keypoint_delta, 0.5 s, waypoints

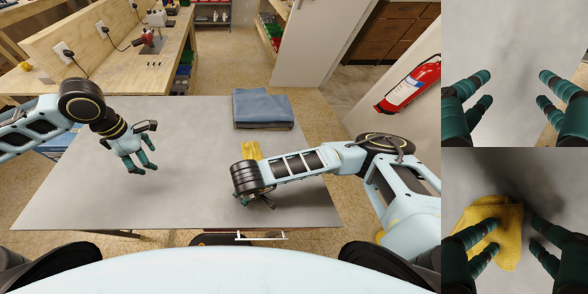R 107 520 181, 21 95 22, -67 31 -68, 40, tips 19 -28 131, 19 28 131, -19 27 131, -19 -28 131. L -228 396 232, 14 99 0, 34 -5 -94, 58, tips 19 37 131, 19 -37 131, -19 -37 131, -19 38 131. Base. Head 0 55. Camera 662, 0 82 57, 100 0 0

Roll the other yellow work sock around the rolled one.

R505505505489504489511494511t500509500i500492500m500492500r500508500 L500500500499500505502500496t500501499i500499500m500499499r500500500 B500500500
